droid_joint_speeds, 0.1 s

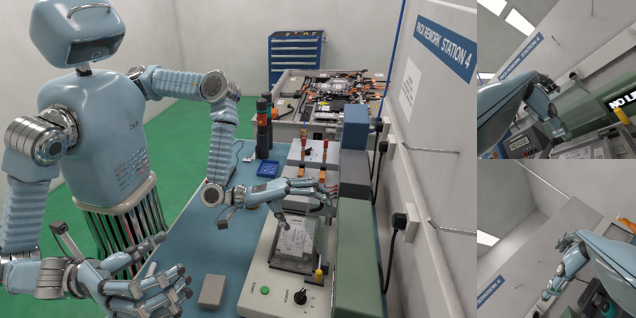R joints -14 25 27 126 78 -12 44, 452 -364 342, 66 74 14, 68 -67 31, 108, tips 16 23 126, 25 155 127, 7 155 127, -11 156 122, -28 156 103. L joints 100 12 -127 91 -163 95 -31, 627 -30 172, 66 5 -75, -74 -15 -66, 108, tips 17 -23 126, 24 -155 127, 6 -156 127, -12 -157 122, -28 -156 103. Torso joints 467. Camera 668 -607 681, -30 81 -51, 95 31 -7

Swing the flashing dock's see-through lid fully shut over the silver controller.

[0.00, 0.00, 0.00, 0.00, 0.00, 0.00, 0.00, 0.00, 0.000, 0.000, 0.000, 0.000, 0.000, 0.000, 0.000, 0.000, 0.000, 0.000, 0.000, 0.000, 0.000, 0.000, 0.000, -0.06, -0.04, 0.06, 0.38, 0.11, 0.33, 0.10, 0.00, 0.000, 0.000, 0.000, 0.000, 0.000, 0.000, 0.000, 0.000, 0.000, 0.000, 0.000, 0.000, 0.000, 0.000, 0.000, 0.000]
